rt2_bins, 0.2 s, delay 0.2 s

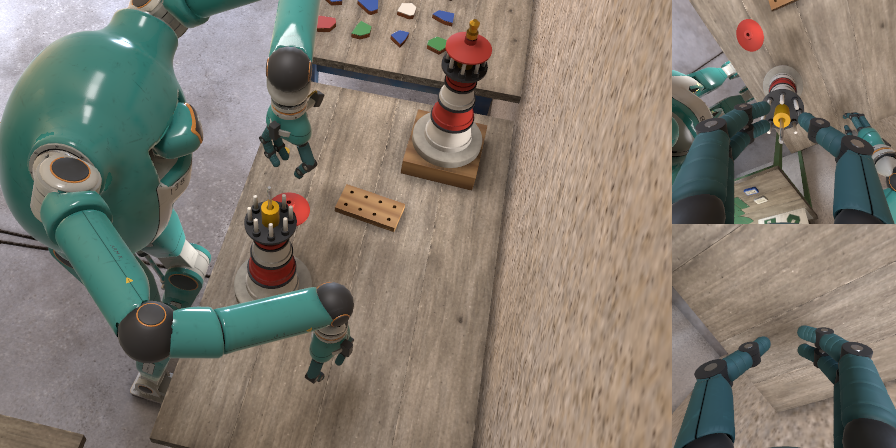R 530 -307 132, 0 0 -100, 37 93 0, 30, tips 0 -24 145, 12 23 146, -12 23 147. L 388 -55 391, 0 0 -100, 86 -50 0, 31, tips 0 25 146, 12 -23 147, -12 -23 147. Base. Camera 633 -941 1504, -10 57 -82, 97 23 4

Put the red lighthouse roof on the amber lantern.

0 128 128 128 128 128 128 196 128 128 128 128 128 128 128 128 128 129 148 97 128 128 128 186 128 128 128 128 128 128 128 128 128 128 128 128
